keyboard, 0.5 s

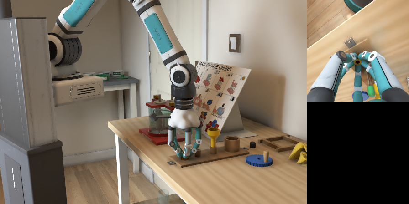R 88 403 1052, 0 100 0, 88 0 47, 14, tips 0 -15 146, 14 -4 146, 9 12 146, -9 13 147, -15 -5 146. Base. Camera 1285, -1 22 98, 100 3 0

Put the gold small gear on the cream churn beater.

> a5 r78 w16 q4 x13
